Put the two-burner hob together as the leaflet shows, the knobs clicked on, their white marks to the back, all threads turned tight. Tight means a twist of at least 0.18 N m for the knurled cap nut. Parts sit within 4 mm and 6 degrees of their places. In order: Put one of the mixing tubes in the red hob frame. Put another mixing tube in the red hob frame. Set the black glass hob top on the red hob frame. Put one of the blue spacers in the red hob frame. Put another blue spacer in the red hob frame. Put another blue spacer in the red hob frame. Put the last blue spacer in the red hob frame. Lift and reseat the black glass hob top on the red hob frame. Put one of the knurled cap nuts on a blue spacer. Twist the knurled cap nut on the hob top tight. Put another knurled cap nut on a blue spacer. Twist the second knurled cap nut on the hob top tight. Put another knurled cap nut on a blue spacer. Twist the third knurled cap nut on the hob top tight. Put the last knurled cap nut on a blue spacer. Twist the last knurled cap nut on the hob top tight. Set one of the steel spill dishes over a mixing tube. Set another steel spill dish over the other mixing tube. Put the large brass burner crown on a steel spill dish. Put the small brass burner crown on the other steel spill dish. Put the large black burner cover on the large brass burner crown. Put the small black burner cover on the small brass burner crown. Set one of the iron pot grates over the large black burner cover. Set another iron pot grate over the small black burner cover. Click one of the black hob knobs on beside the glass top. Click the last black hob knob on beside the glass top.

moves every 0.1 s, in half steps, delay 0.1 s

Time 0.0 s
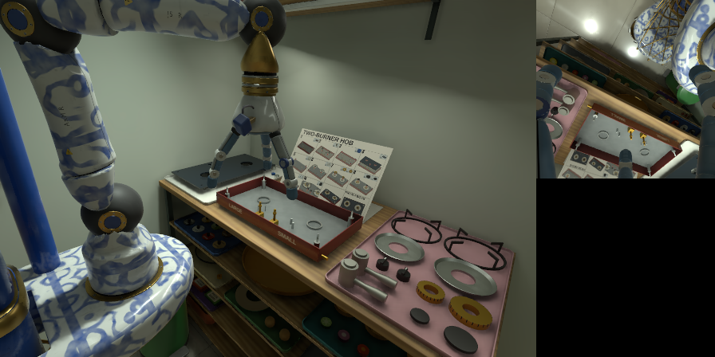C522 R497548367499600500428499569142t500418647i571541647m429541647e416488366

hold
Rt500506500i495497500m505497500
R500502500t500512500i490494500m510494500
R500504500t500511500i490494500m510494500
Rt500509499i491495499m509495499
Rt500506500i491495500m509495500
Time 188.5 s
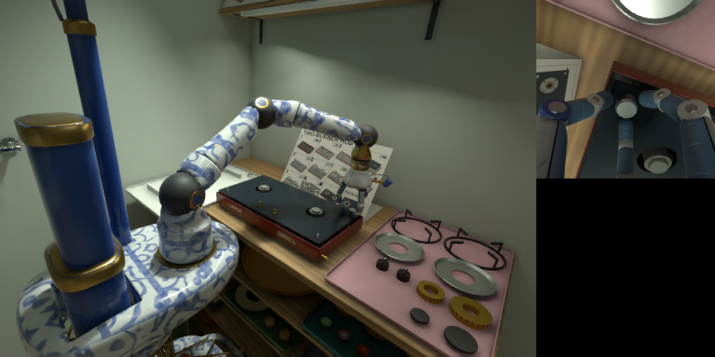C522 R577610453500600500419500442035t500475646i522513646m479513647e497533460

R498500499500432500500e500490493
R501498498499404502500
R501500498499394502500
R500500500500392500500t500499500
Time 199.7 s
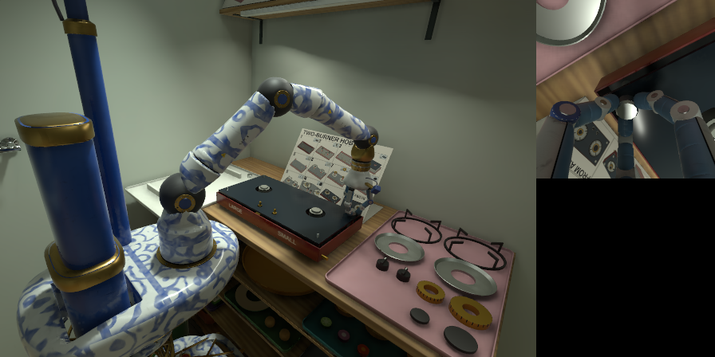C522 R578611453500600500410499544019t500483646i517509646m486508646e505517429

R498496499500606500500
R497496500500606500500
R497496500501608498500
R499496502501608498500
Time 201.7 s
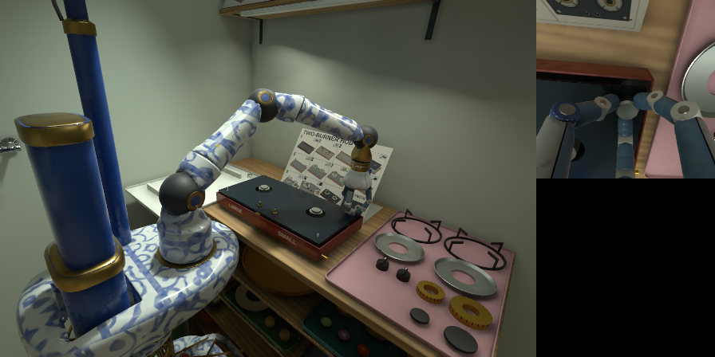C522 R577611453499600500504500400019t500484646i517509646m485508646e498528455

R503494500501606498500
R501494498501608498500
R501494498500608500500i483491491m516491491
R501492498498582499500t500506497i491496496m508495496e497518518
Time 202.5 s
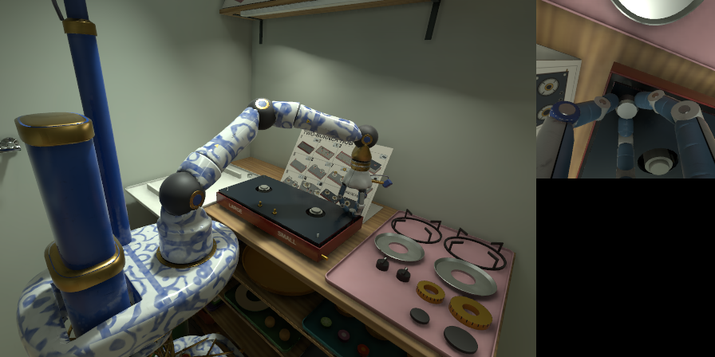C522 R578610453500600500418500442023t500481647i518510647m483510647e497534461

Rt500499499i502501499m499501499
R500500500t500494499i504503500m494503499
Rt500493499i503502500
Rt500495500m496502500
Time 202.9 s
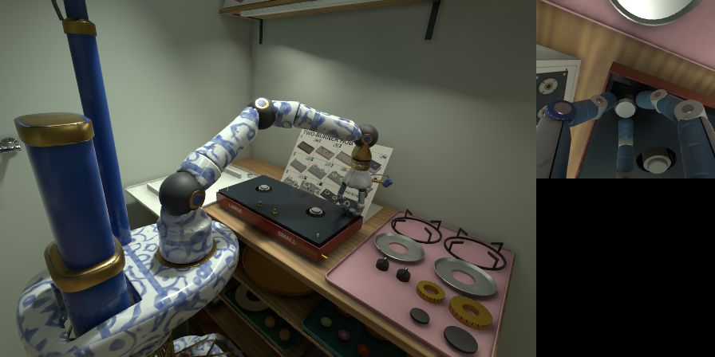C522 R577610452500600500418500442030t500477646i521512646m480511646e497534460

hold
R500500500500476500500
R500500500500432500500t500501500
R500500500500402500500
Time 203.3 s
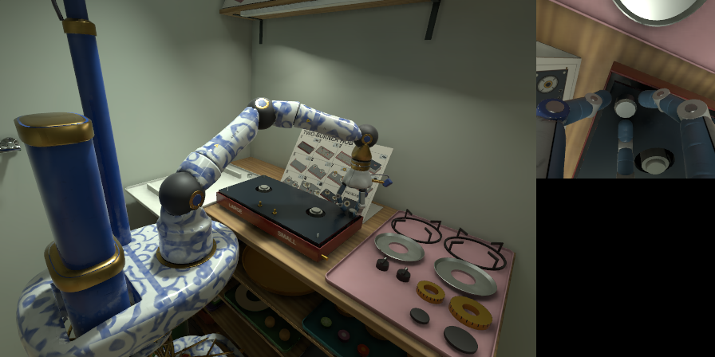C522 R577610452500600500435500424035t500474646i522513646m478513646e497532459

R498498499500394500500e502482484
R500498500499394502500
R500500500499394502500
R501500498500394500500
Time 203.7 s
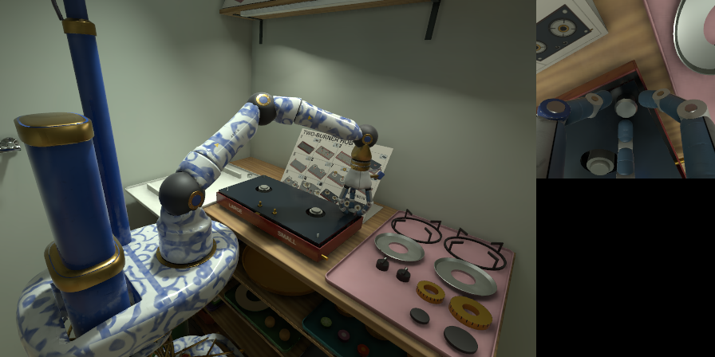C522 R577610452499600500501500400035t500474646i522513646m478513646e498528455

R500498497500394500500
R500498500500394500500
R500500500499394502500e504488481
R500500500499394502500
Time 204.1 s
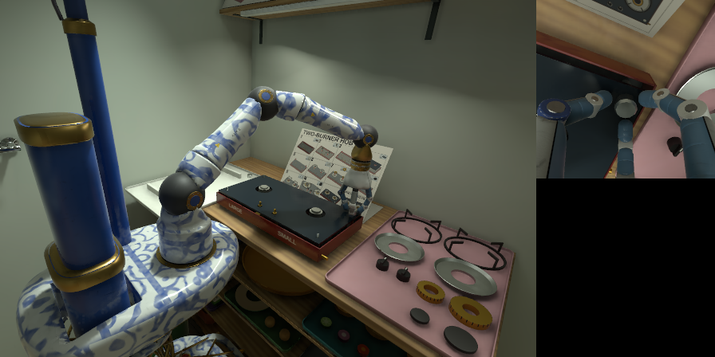C522 R577610452500600500574500433035t500474646i522513646m478513646e499524450

R502500501499394502500
R500498500500394500500
R500498500500394500500
R500498500499394502500
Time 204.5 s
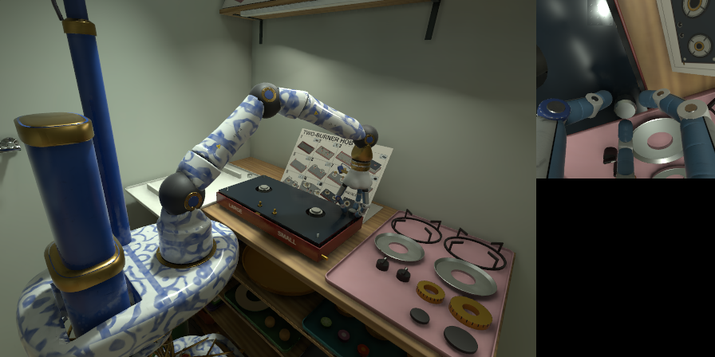C522 R577610452500600500600500509035t500474646i522513646m478513646e500521444

R500500500499394502500e506494482
R500500500499394502500
R500500500499394502500
R500500500499394502500
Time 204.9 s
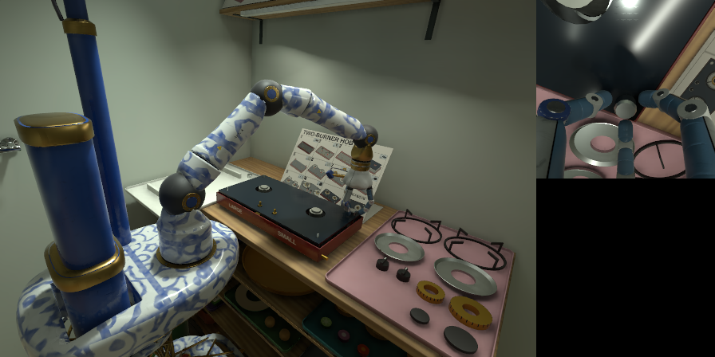C522 R577610452500600500552500585035t500474646i522513646m478513646e502519439

R500500500500394500500
R500500500500394500500
R500500500499396502500
R500498500499396502500
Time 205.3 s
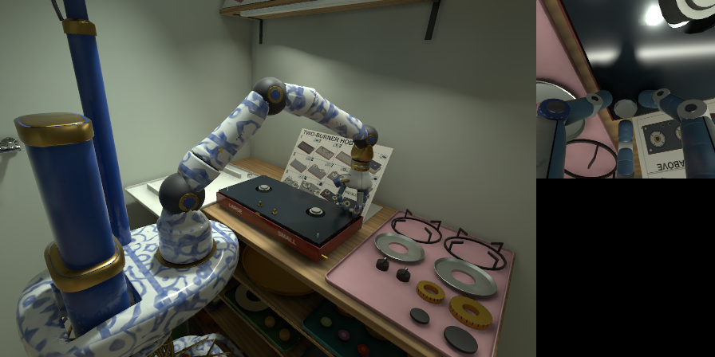C522 R577610452500600500483500599035t500474646i522513646m478513646e503518433

R500498500499394502500e505496484
R500500497500394500500
R500502500500394500500
R500500500499394502500t500504500i496498500m504498500
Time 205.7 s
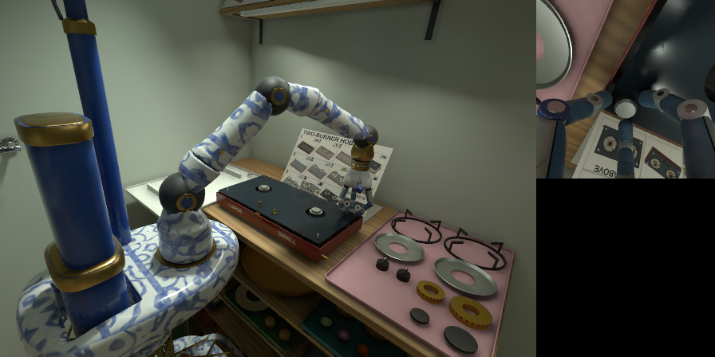C522 R577610452500600500416500555035t500474646i522513646m478513646e505517429

R500498500499394502500t500510500i491495500m509495500
R500500500500418500500t500511500i490494500m510494500
R500500500500462500500i493496500m507496500
Rt500501498i496497497m505498497
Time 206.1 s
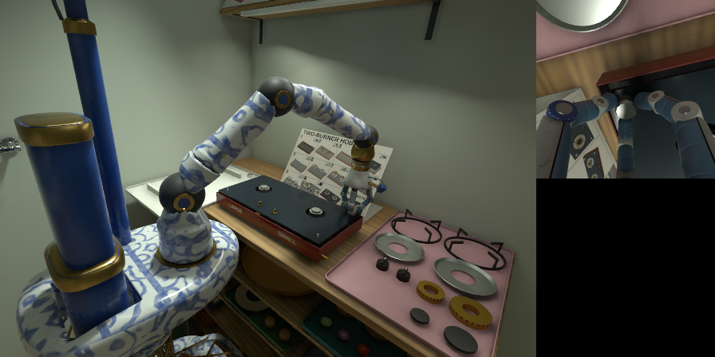C522 R577610452499600500400499490022t500482647i516510648m483509648e507517425

Rt500506496i490493493m511495493
Rt500510493i485490489m516492489
Ri486491491m515493491
Rt500510495
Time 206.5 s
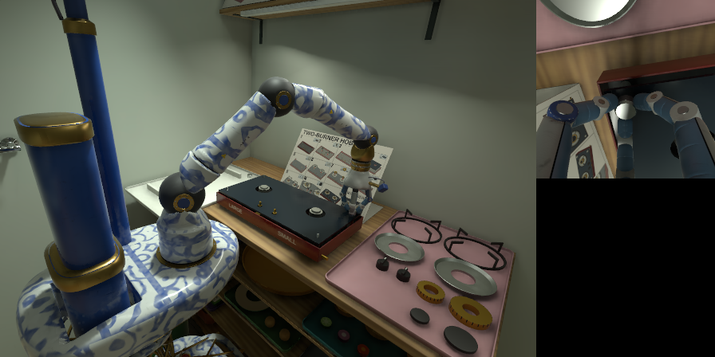C522 R577611453499600500400499490020t500482645i515509646m484508645e507517425

R500496500501522498500t500515493i480488487m521490488
R500496500501562498500t500516492i478487486m522489487
R500498500501590498500i477487485m522488486
R500496497500598500500m521488487e490502527
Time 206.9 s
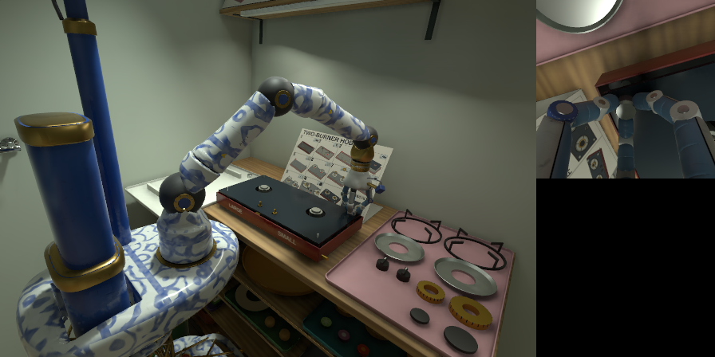C522 R577611453500600500405500531019t500483645i516508646m486509645e506517427

R500496497500598500500i476489485
R498496499500598497500t500516491
R498496499501598498500
R498496499500598500500
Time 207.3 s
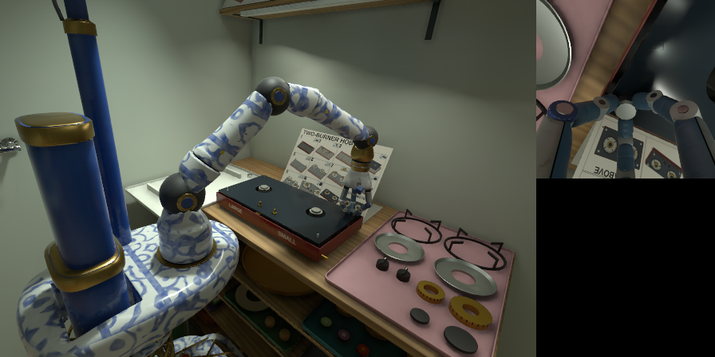C522 R577611453500600500444500583019t500483645i516508646m485508645e504518433

R498496499500598500500
R498496499501600498500
R498496499501598498500
R498496499500598500500
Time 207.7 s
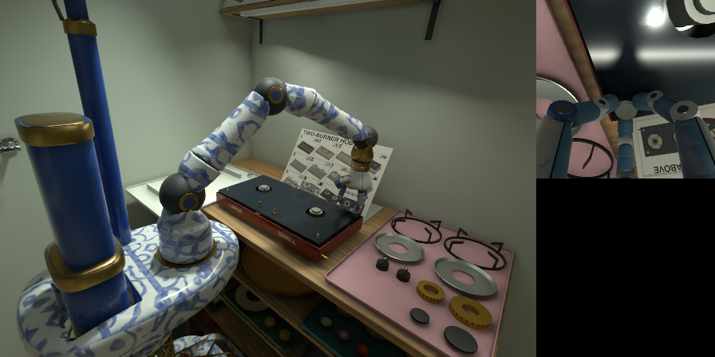C522 R578611452500600500518500598019t500483645i516508646m485508645e502518437

R499496502500598500500e493508527
R499494502500598500500
R499494502501590498500
R499494502501578498500
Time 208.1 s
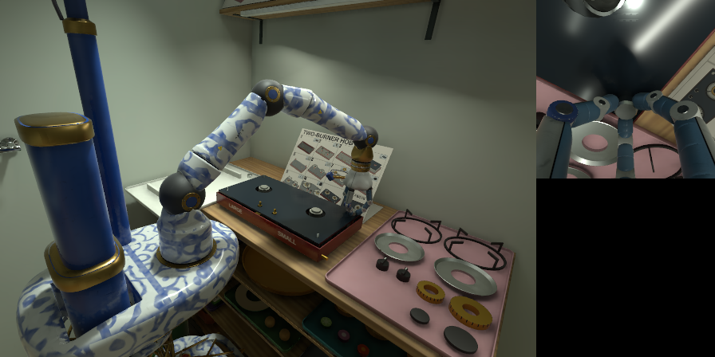C522 R577611452500600500580500560019t500483645i516508645m485508645e501520442

R500494500500570500500
R500494500500566500500
R499494502501566498500e493508520
R499494502501566498500
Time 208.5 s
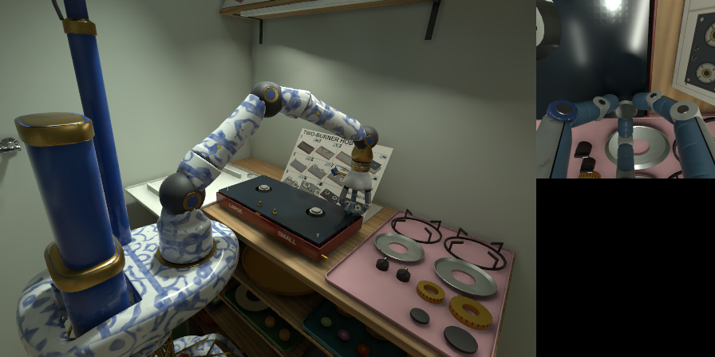C522 R577611452500600500600500510019t500483645i516508646m485508645e500522446

R499494502500566500500
R500494500500566500500
R500494500501566498500
R500494500501566498500i475491485m520487487
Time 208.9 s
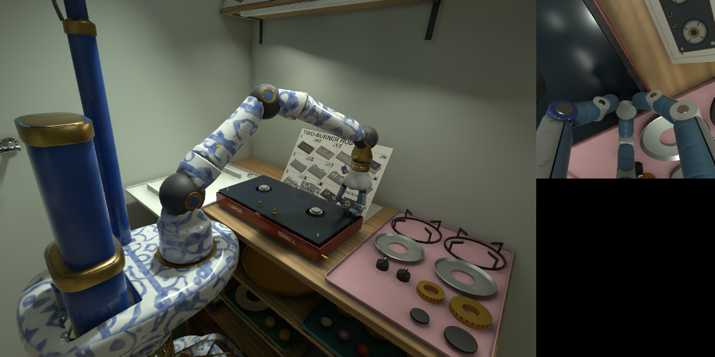C522 R577611452499600500591500460019t500483645i516507646m486509645e499524449

R502494501500566500500
R502494501500568500500
R502494501501568498500i474492485m518485487
R502494501501568498500
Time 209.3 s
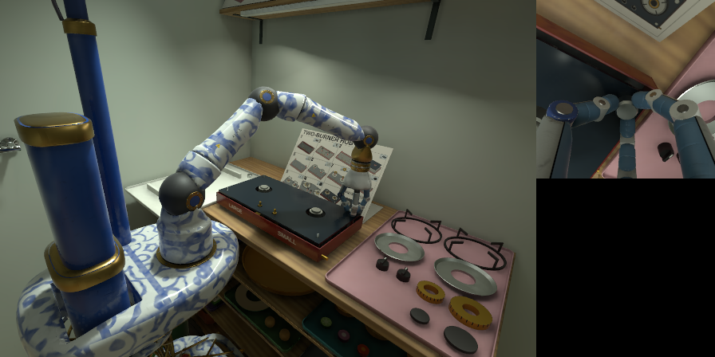C522 R577611453499600500560501420019t500483645i517506645m487512645e499526452

R498494499500566497500i474495485m517481486e494510518
R498494499500566497500t501515492i474498486m516479486
R498492499501568498500t501516492i473500486m514476486
R497492498502568501500
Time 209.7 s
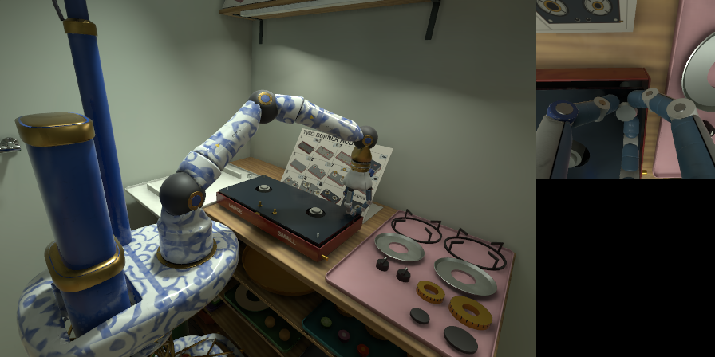C522 R578611453500600500513500401018t500484644i516502645m489515645e498528455

R497492498500558500500t501515492i472503486m513473486
R497492498500540500500t501515492i471504486m512472486
R497492498501528498500t501515492i471505485m511471485
R498498499500498500500t501515492i471506485m511470485
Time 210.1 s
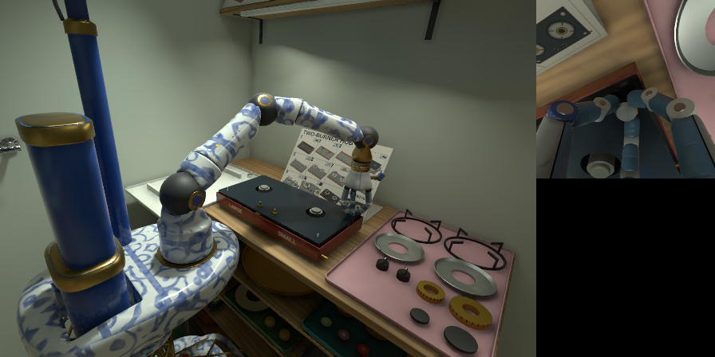C522 R578611453500600500473500404018t500484645i516501645m489515645e498530457

Rt501515492i471507486m510469485
hold
Rt501515492
R497498500500502500500t501515492i472507486m512470485
Rt501514493i474503487m514474486
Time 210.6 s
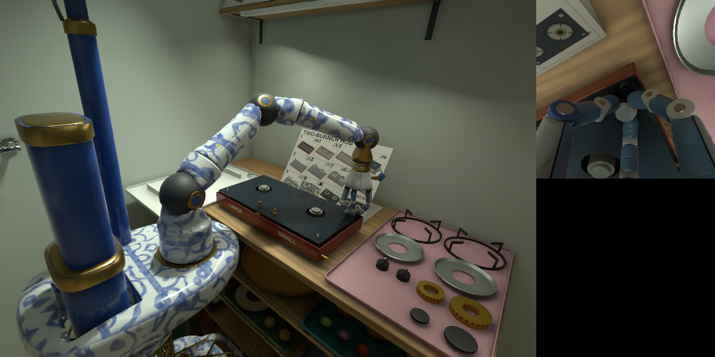C522 R578611453499600500479500402018t500483645i516502645m488514645e498530456

R496496499t501506497i488501495m507488495
Rt500499500i501500500m500499500
R497494500t500499500m499500500
Rt500499500i500502500m498500500
Rt500498500i500502500m498500500
Rt500496499i501503499m497501499
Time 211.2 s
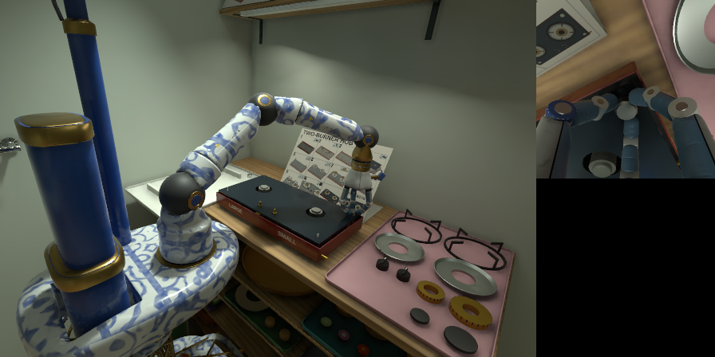C522 R578611453499600500478500402024t500481645i519503645m486516646e498530456

Rt500494500i504507500m493499500
Rt500495501i505508500
Ri504508501m494498501
Rt500498501i501505501
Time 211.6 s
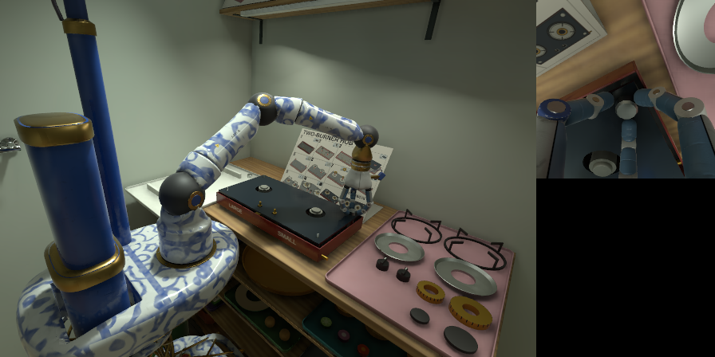C522 R578611453499600500478500402034t500475645i523510645m480515646e498530456

Rt500499501m498499501
hold
hold
R500502497m500499500
hold
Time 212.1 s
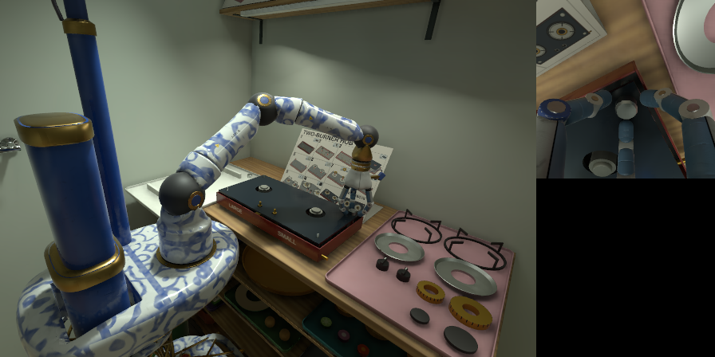C522 R578611453499600500478500402037t500474647i523513646m477514647e498530456

R500500500
hold
hold
R500476500t500501500m501499500
R495454504i499499500
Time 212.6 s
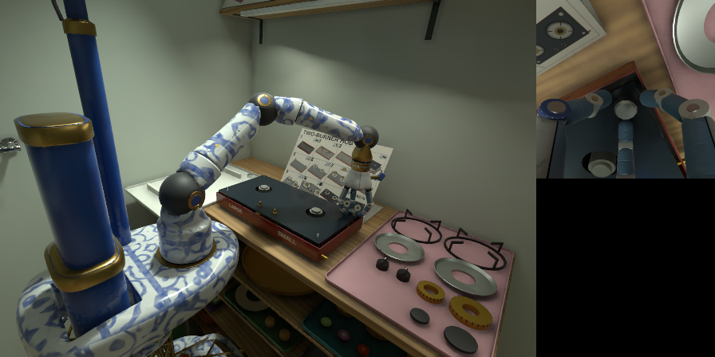C522 R578609452499600500478500402037t500474647i523513646m477513647e498529456

R474454526501492498500
R451464551504484498500
R436478565504482498500t500499500
R432494569503480500500
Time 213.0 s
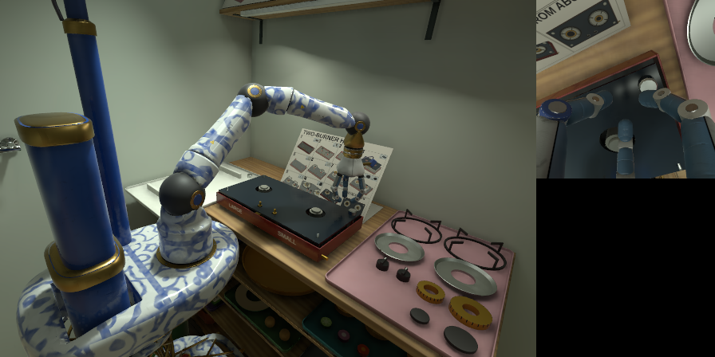C522 R568601462501600502488502401035t500475647i522513646m478512647e487521457

R432500574503478500500e440480518
R430500573506478499500e441482514
R431500571506480499500
R431500571504480498500
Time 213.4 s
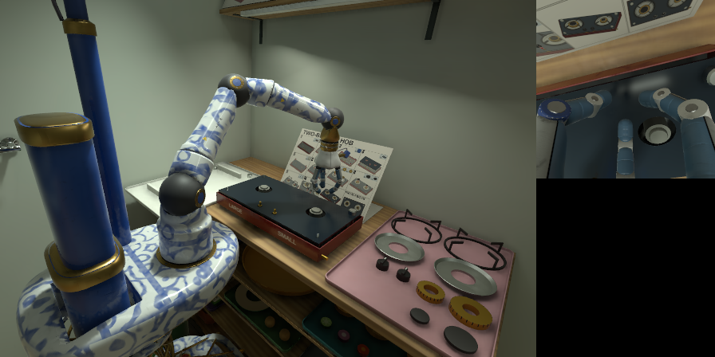C522 R553601478502600506504506400035t500474647i522513646m478512647e474517460

R430500573504478498500
R430500573504478498500
R432500574504480498500
R431502571504480498500
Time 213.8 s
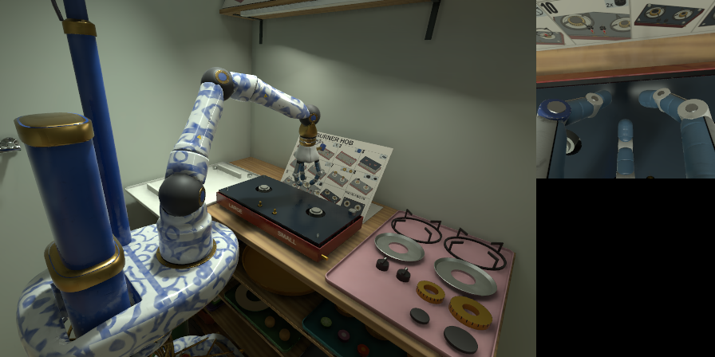C522 R537601495503600509521508402035t500474647i522513646m478512647e462513460

R431500571505478496500
R430500573505478496500e456500505
R430500573504480495500
R431500571504480495500
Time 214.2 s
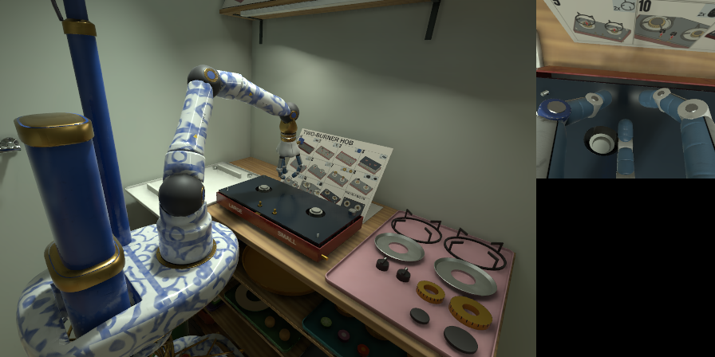C522 R521601511505599512537510407035t500474647i522513646m478512647e453513461

R433500572505480496500
R432500574504480498500
R430500573504478495500
R431500571504478495500
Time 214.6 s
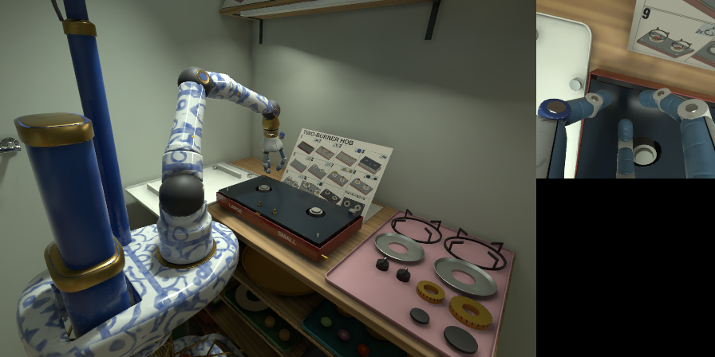C522 R504601529507598516553510416035t500474647i522513646m478512647e446515462

R431504571504478495500
R435516569505478494500
R451542551504484495500e477526525
R473562530e484530528
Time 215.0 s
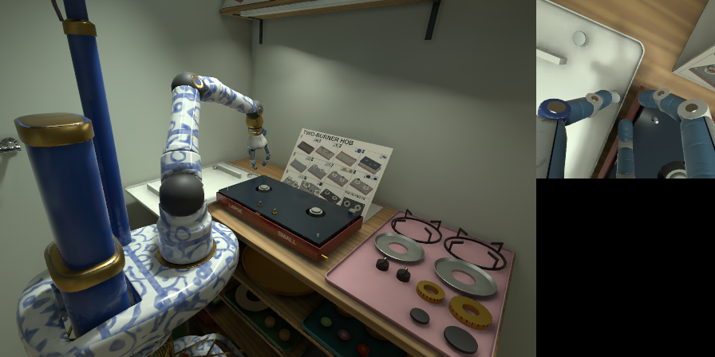C522 R492606542508598518564509424035t500474647i522513646m478512647e440520467

R488560513e495524521
R498544503e500514510
R501522498e502506504
hold
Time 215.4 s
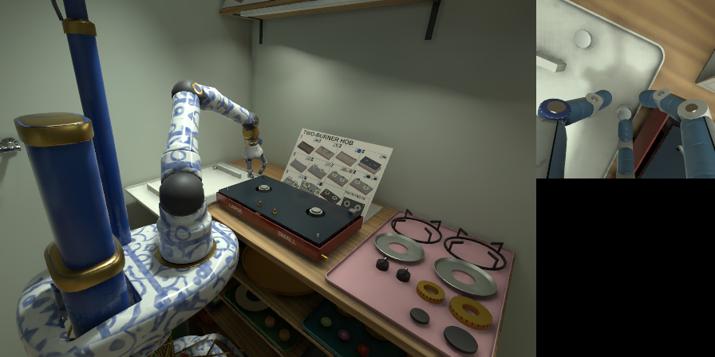C522 R490616543508598519564510424035t500474647i522513646m478512647e440524471

hold
R500500500
R500498500
R500486500
R500476500t500497500i503502500m497502500
